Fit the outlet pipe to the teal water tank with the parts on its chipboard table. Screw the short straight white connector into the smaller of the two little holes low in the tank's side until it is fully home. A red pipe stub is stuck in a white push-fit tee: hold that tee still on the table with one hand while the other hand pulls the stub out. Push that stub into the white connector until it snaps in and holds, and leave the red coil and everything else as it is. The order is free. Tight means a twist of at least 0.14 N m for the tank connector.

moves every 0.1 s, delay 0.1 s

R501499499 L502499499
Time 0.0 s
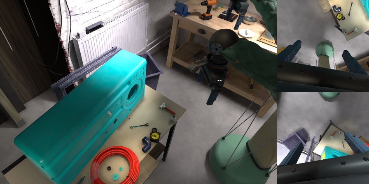C549 R635641504500600500507500400110e683609618 L569644377500600500493500600110e666607296

R501500499 L501500499
R502503499e495505497 L501503499e494507504
R502508499e495510498 L502508499e494512504
R502513500e495515497 L502514499e494518504
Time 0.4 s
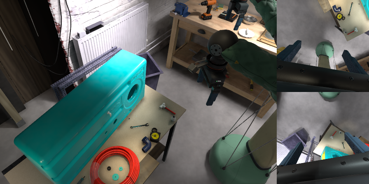C549 R635643503500600500507500400110e683610618 L569646377500600500493500600110e666608296

R501517500e495519498 L501517500e494521504
R501521499e495522498 L501521500e494524504
R501525499e494524498 L502525499e494526503
R502525499e494523498 L502525499e494526503
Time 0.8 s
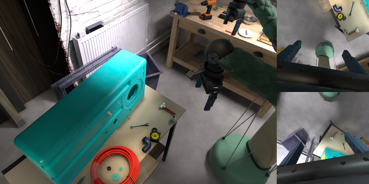C549 R635651504500600500507500400110e683617618 L569654377500600500493500600110e666615296

R502522499e495522498 L502522499e494524503
R502519499e495521497 L502519500e494522504
R502519499e495521497 L502519499e494523504
R502518499e495521497 L502518499e494523504
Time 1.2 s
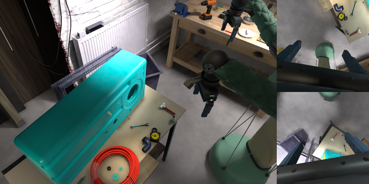C549 R635661504500600500507500400110e683627618 L569664377500600500493500600110e666625296

R502519499e495521497 L501520499e494524504
R501519499e495521497 L501520500e494523504
R501520499e495521498 L501520500e494523504
R501520499e495521498 L502519499e494523504
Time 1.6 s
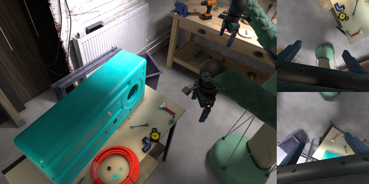C549 R635670503500600500507500400110e683636618 L569673377500600500493500600110e666634296

R502518500e496521498 L502518499e494523504
R502519500e496521498 L502519499e494523504
R502519499e495521498 L501519499e494523504
R501520499e495521497 L501520499e494523504
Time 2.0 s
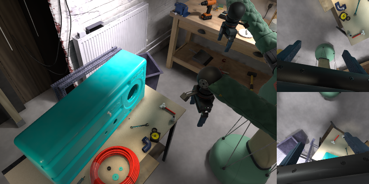C549 R635679504500600500507500400110e683645618 L569682377500600500493500600110e666643296

R501520499e495521497 L501520500e494523504
R501520499e495522498 L502521500e494524504
R502518499e495521498 L502519499e495523504
R502519499e496521498 L502519499e495523503
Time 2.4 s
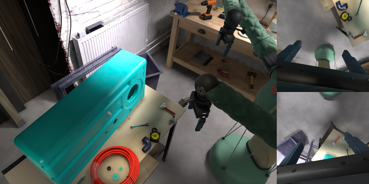C549 R635687503500600500507500400110e683654618 L569690377500600500493500600110e665652296

R502519499e496521498 L501519499e494523504
R501520500e496522498 L501520499e494524504
R501520500e495522498 L501520499e494524504
R501520499e495521498 L501519500e495523503
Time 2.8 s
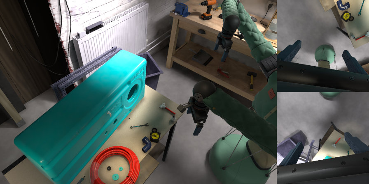C549 R635695504500600500507500400110e683662618 L569699377500600500493500600110e665661296

R501516499e496519497 L501516500e495521504
R502511499e497516497 L502511499e495518505
R502506500e497510497 L502506499e495512504
Re496504498
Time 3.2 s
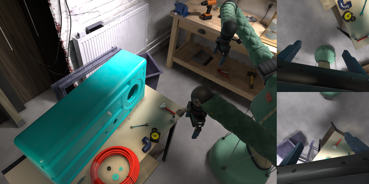C549 R635703503500600500507500400110e683671618 L569706377500600500493500600110e666669296

hold
hold
hold
hold
R495506497501506500460 L502507507501502502460
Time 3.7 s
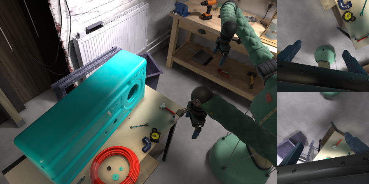C549 R635704504500600500507500400110e683671618 L569706377500600500493500600110e666670297

R487514496501512499460 L503516517501504503460
R477525493501520497460 L503528530501508505460
R469534492502528496460e477496485 L502537541502510507460e483512508
R464540491502532496473e474495481 L503543547503512508462e482514509
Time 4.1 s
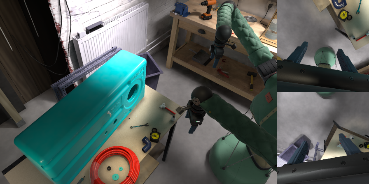C549 R628712502503600501484502401072e679671616 L570715387495600501502499600067e663672297

R465538490502532497500e473497481 L504542546503512508500e480515510
R465539490502532497500e470499480 L506542547503512508500e478517512
R464539489502533497500e469500478 L506542548504512508500e476518514
R464539490502532497500e469502478 L505542547504512508500e476519516
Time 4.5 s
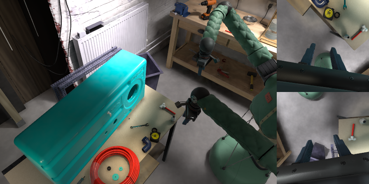C549 R612729498510599501441507419056e669670609 L571734407484598507519496598040e656677301

R464539489502532497500e469503476 L504543548503512508500e473520519
R463540489502533497500e468504475 L504543549503512508500e473521521
R463540489502533497500e468505475 L505543548503512508500e473521522
R463539489502533497500e468507474 L505543548504512509500e473523524
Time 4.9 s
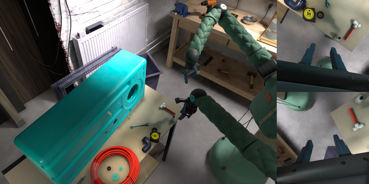C549 R596746494516599498411514456056e658670600 L572753427475596515536495593040e647683308

R464538489502532497500e466519478 L505542547504512509500e473524525
R464539488502533497500e465529481 L505542548503512508500e472526528
R463538489501532497500e467525479 L505541548503512508500e472527530
R462539489501532497500 L505542548503512508500e473529531
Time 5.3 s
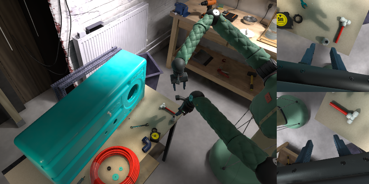C549 R580764489520598493402520502056e646676592 L574771448468592524553497585040e637691318

R463538488502532497500e469526477 L505539544503511508500e476530530
R463538487502533497500e468535478 L505532536503509507500e480527526
R465536489502531497500 L502520523502506505500
R472528491501525498500 L502509511
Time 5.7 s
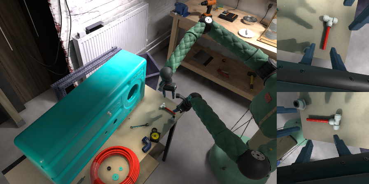C549 R564781485521597486415525546056e634686584 L575787465463587532564500576040e627701330

R481518493501517499500
R491507496500509500500
hold
L501499500500501500500
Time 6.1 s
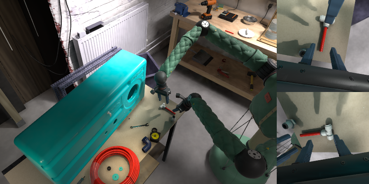C549 R557788483520597483428526564056e629691579 L576788467462587533566500575040e626703332

L500499500
hold
hold
hold
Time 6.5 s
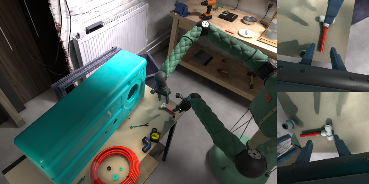C549 R556788483519597483427526564056e629691579 L575788467463587533566500575040e626703332

R502497499 L502498499
R502496499 L502497498
L502497498
hold
hold
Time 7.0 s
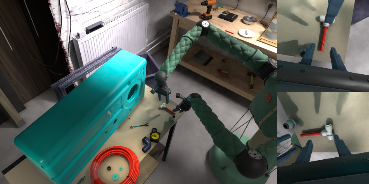C549 R557787483519597483427526564056e629690579 L576788466463587533566500575040e626703331

R503516499 L494511506500499500494
R504533499 L488522512
R502536500 L487528513e487523521
R501526499 L489525511e490519516
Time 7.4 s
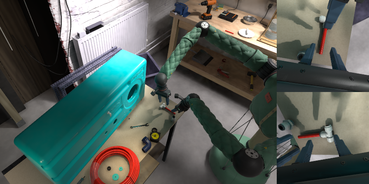C549 R557792483519597483427526564056e628694579 L574791468462587533566500575040e624706335

R502511499 L495520506e493517511
L500515502e495516507
R502497499 L501508499e497512503
R501498499 Le498507502
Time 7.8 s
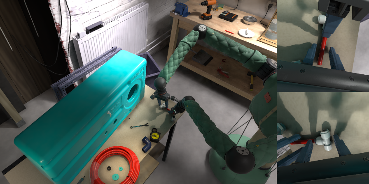C549 R557802483519597483427526564056e626697578 L570802472463587533566500575034e621712339

hold
hold
R501498499500499500460 L501498499500500500466
R501498499500499500460 L501498499
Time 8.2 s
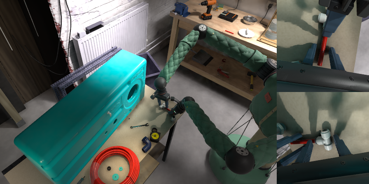C549 R557802483519597483427526564056e626697578 L570803472462587533566500575034e621713339

R501498499501500500460
R501498499501500500460
R501498499500500500490
R501499499500500500490
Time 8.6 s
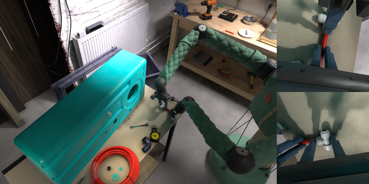C549 R557802483520597483427526563040e626697578 L570803472462587533566500575011e621713339

R501498500500500500490
hold
hold
hold
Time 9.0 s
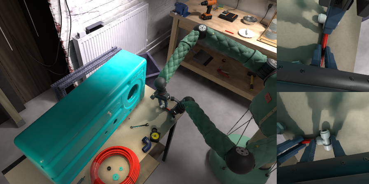C549 R557802483520597483427526563040e626697578 L570803472463587533566500575010e621713339

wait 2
L503499498
R500498500 L505499496
R498498501 L507499495
R497498503 L508498494
L510499492
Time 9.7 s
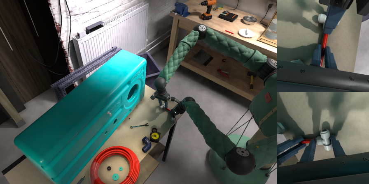C549 R558802482521596482427527563040e626698578 L570803471462586533566500576011e621713338

L512499491
R499498501 L511497491
R502498498 L510498492
R503499497 L511499491
